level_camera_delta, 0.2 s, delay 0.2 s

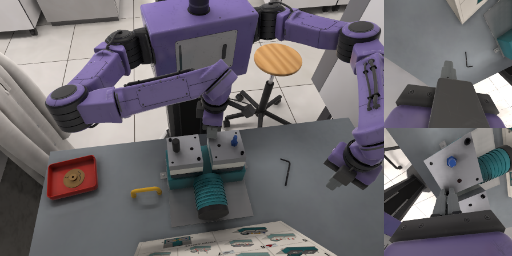R 55 635 440, 0 100 0, -16 0 -99, 8. L 353 626 275, 0 100 -1, -72 0 70, 0. Base. Camera 807, -1 81 58, 100 1 0

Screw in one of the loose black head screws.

R500501500500537500492 L500500500 B500500500
